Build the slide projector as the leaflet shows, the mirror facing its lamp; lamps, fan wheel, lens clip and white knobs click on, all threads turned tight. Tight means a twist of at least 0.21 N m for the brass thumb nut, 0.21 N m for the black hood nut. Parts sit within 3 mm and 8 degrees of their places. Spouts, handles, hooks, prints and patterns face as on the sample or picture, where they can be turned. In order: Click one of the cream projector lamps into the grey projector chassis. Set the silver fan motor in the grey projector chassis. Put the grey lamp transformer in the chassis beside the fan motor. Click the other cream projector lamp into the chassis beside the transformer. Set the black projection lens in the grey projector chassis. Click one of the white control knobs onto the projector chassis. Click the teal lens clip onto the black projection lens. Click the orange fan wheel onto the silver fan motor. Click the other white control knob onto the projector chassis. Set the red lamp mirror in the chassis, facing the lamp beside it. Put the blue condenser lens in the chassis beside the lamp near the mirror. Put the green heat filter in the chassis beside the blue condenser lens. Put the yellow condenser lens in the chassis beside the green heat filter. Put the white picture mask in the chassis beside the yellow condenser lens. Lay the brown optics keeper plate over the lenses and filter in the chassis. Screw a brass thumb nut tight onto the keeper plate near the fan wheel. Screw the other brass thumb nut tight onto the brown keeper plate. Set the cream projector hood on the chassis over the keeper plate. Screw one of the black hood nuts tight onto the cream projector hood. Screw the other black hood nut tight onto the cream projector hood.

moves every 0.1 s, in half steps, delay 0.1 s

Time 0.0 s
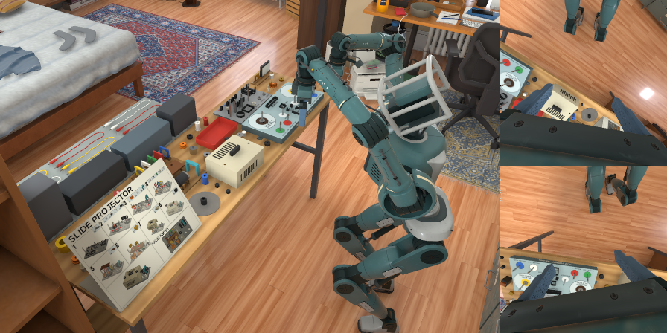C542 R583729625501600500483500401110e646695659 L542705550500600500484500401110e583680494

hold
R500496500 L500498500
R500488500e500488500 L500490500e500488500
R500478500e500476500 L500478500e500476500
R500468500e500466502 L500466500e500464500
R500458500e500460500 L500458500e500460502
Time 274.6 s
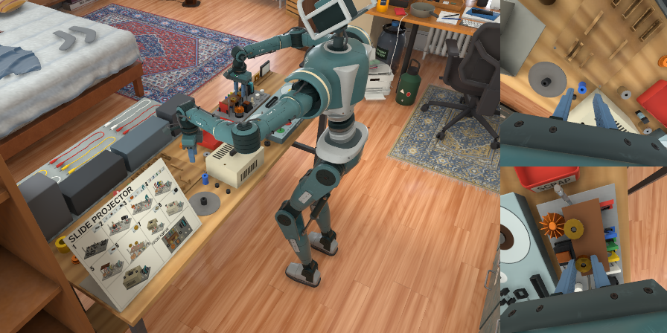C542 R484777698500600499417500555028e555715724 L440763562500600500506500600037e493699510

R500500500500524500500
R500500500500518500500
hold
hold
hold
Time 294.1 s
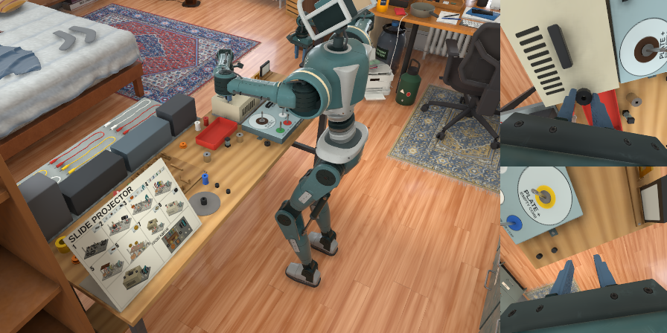C542 R563763763500600500425500566038e634701738 L469768675500600500549499413027e474703602

hold
hold
hold
hold
L500500502500544500508
L500500502500586500500
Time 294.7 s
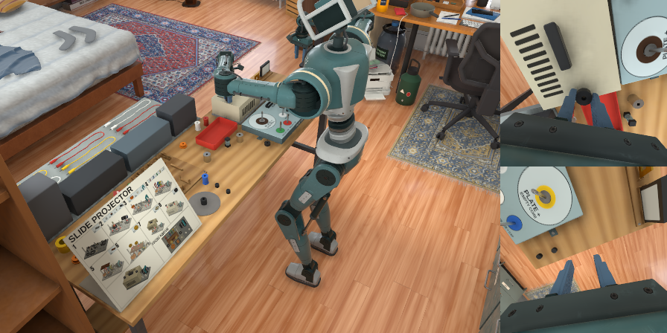C542 R563763763500600500425500566038e634701738 L470770675500600499546499411027e474704602

L500500502502604500500e500500502
L500500502502608499500
L500500500500608498500
L500500500500608500500e500496500
L500500500502606500500
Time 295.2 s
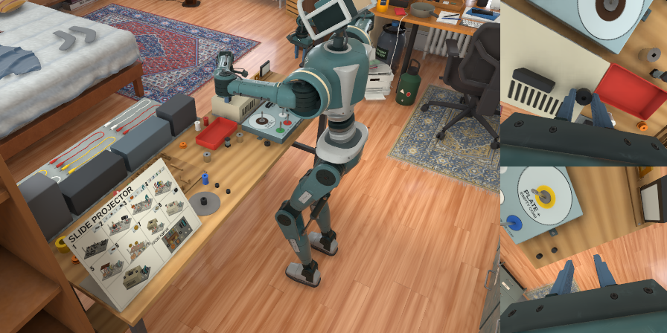C542 R563763763500600500425500566038e634702738 L470770676501600500454500411028e474704602

L500502500502606500500
L500502500500606500500e500498498
L500502500500608500500
L500502500500608500500
L499502498500606500500e500498500
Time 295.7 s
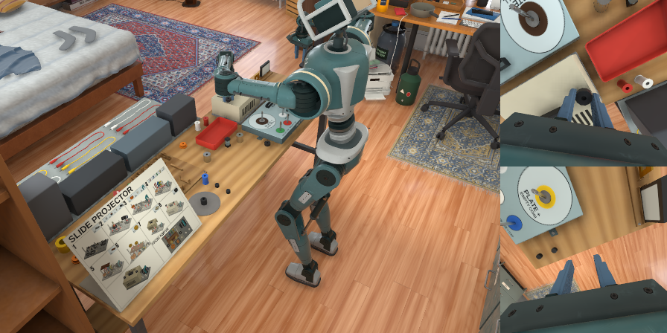C542 R564763763500600500425500566038e634702738 L470770676500600500401500489028e474704602

L499502498500606500500
L499502498500608500500
L499502498500608500500
L498502500500606500500e500498498
L498502500500606500500
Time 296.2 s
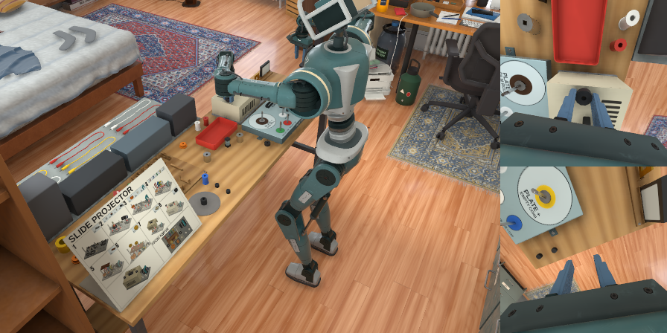C542 R564763763500600500425500566038e634701738 L470770676501600500436501577028e474704602

L496502499502606500500
L496502499502608500500e498498500
L496502499502606500500
L496502499502606500500
L496502499502608500500
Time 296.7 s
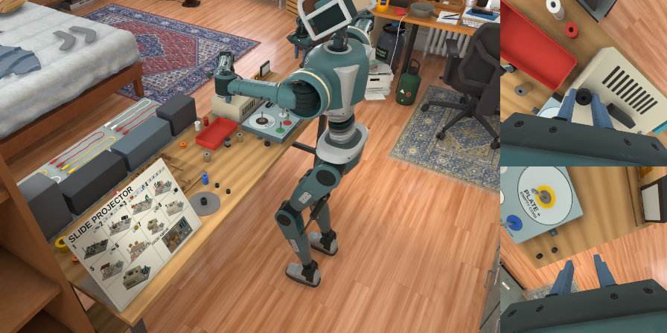C542 R564763763500600500425500566038e634702738 L470770675501600500528500596028e474704602

L496500499502608500500e499496498
L496500501502602500500
L496500501500574500500
L498500501500536500510
L498500501502476500507
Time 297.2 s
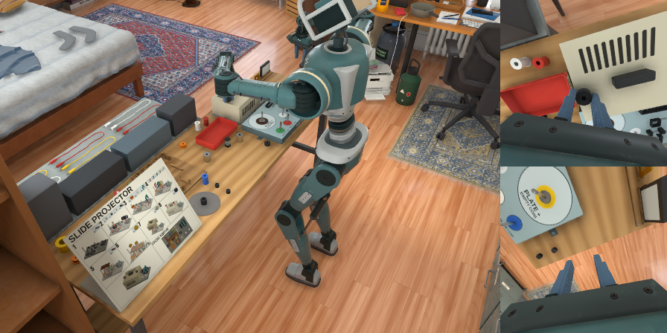C542 R564763763500600500425500566038e634702738 L470770675501600499589500545028e474704602

L498500501500422500500e500496500
L500500500500398500500
L502500500500394502500
L500502500500394500500e500502502
L500500502500396500500
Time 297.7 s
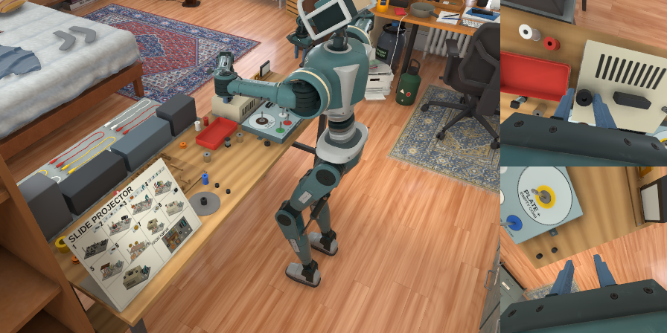C542 R563763763500600500425500566038e634701738 L470770675500600500544500590035e474704601

L500498500500394500500
L502500500498394500500e501498502
L500500500498394500500
L500500500500394500500
L500500500500394500500e500500502
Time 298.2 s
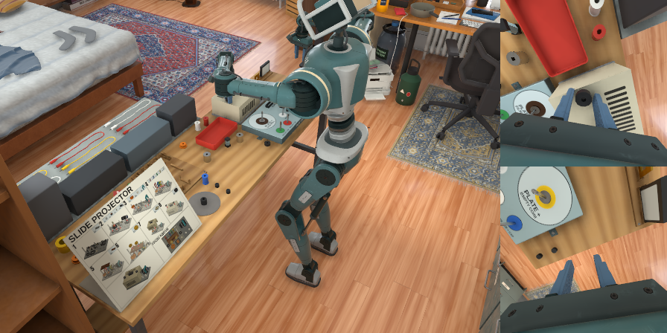C542 R563763763500600500425500566038e634701738 L470770676501600500443501582035e474705601

L500500500500394500500
L500500500500394500500e499496504
L500500500498392500500
L500498500498394500500
L500500500500394500500
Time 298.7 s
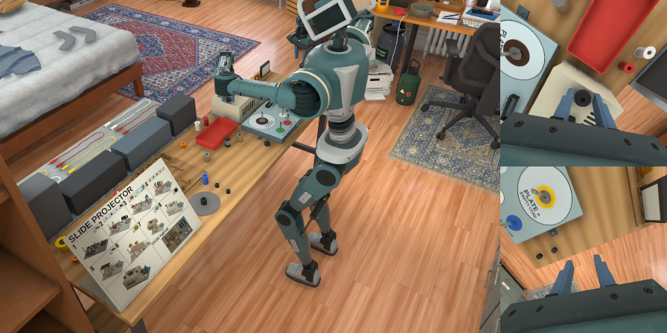C542 R563763763500600500425500566038e634702738 L470770675500600500400500508035e474704602

L500502500500396500500e500498500
L500500500500394500500
L500500500500394500500
L500502500500394500500e500502500
L500500500500394500500
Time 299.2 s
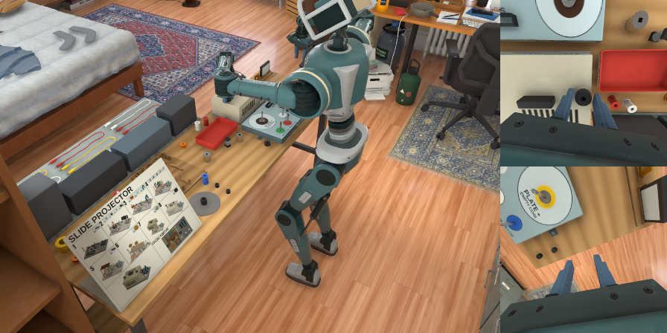C542 R563763763500600500425500566038e634701738 L470770675500600500446500416035e474705601

L500498500500394500500e500496502
L500500500498394500500
L500500502500394500500
L500500500500394500500e500498502
L499500498500394500500
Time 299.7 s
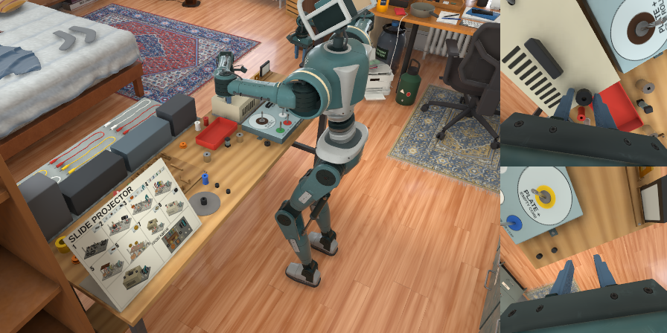C542 R563763763500600500425500566038e634702738 L470770676500600500539500408035e474704602

L500500500500394500500
L500500500500398500491
L500500500500426500500e500496500
L500500500500458500500
L498500501500482500500
